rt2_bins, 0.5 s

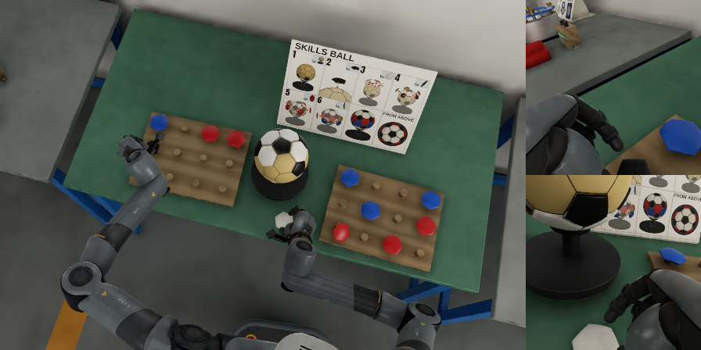R 482 43 820, 16 39 -91, 88 -48 -5, 24, tips 16 19 124, 26 74 125, 6 44 75, -13 40 67. L 646 507 853, 36 -19 -91, -34 -94 6, 17, tips 17 -23 123, 26 -69 125, 6 -44 75, -13 -40 66. Base. Camera 103 66 2334, 32 5 -95, 14 -99 0

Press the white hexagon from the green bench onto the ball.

0 128 128 128 128 128 128 193 128 128 128 128 128 128 128 128 128 128 128 128 135 122 117 130 119 144 209 128 128 128 128 128 128 128 128 128 128 128 128 128 128 128
